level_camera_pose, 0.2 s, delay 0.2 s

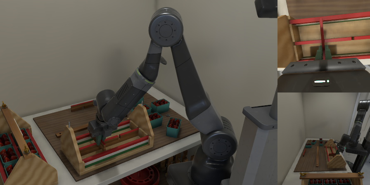R -122 747 1013, -16 96 23, 82 0 57, 7. Base. Camera 834, 2 45 89, 100 -5 0
R470687503484596523582500557007 B500500500

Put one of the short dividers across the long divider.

R470691503484596523582500557000
